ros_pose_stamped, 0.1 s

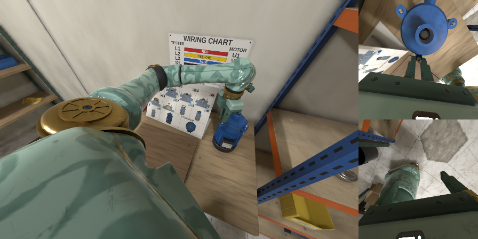R 258 -288 -13, 0 -1 -100, -12 -99 1, 110. L 483 262 215, -1 0 -100, -44 -90 1, 14. Base. Head 55 46. Camera 104 66 598, 40 57 -72, 82 -57 0
right_pose: {position: {x: 0.2579, y: -0.2880, z: -0.0128}, orientation: {x: 0.998, y: -0.059, z: -0.001, w: 0.004}}
right_gripper: {position: 0.1100}
left_pose: {position: {x: 0.4830, y: 0.2620, z: 0.2155}, orientation: {x: 0.974, y: -0.228, z: -0.003, w: 0.003}}
left_gripper: {position: 0.0141}
base: {forward: 0.0000, left: 0.0000, turn_left: 0.000}
head: {pan: 0.961, tilt: 0.803}

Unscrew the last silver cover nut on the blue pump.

right_pose: {position: {x: 0.2578, y: -0.2880, z: -0.0129}, orientation: {x: 0.998, y: -0.059, z: -0.001, w: 0.004}}
left_pose: {position: {x: 0.4839, y: 0.2627, z: 0.2150}, orientation: {x: 0.907, y: -0.421, z: -0.004, w: 0.002}}
left_gripper: {position: 0.0241}
base: {forward: 0.0000, left: 0.0001, turn_left: 0.000}
